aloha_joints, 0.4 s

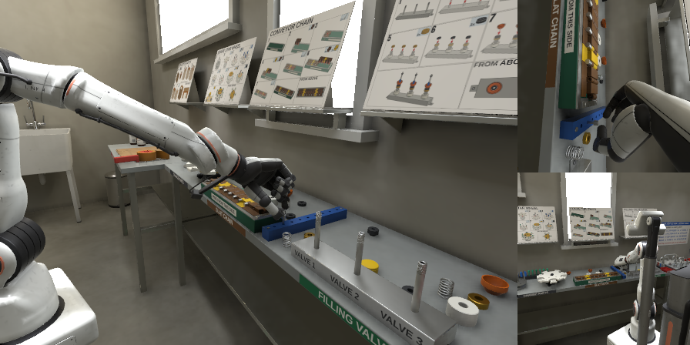R joints 37 1 116 68 23 -145, 611 -344 67, 36 -61 -71, 90 43 9, 8, tips 25 45 155, 25 88 157, 9 61 105, -14 57 94, -30 55 85. Torso joints 267. Base. Camera 22 -755 364, 73 64 -25, 66 -75 1
[0.648, 0.025, 2.020, 1.187, 0.393, -2.527, 0.06, 0.025, 0.045, 0.155, 0.025, 0.088, 0.157, 0.009, 0.061, 0.105, -0.014, 0.057, 0.094, -0.030, 0.055, 0.085, 0.267, 0.000, 0.000, 0.000]

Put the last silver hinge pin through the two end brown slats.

[0.656, 0.044, 2.050, 1.325, 0.389, -2.674, 0.06, 0.025, 0.046, 0.155, 0.025, 0.088, 0.156, 0.009, 0.062, 0.106, -0.014, 0.057, 0.093, -0.030, 0.055, 0.085, 0.267, 0.000, 0.000, 0.000]
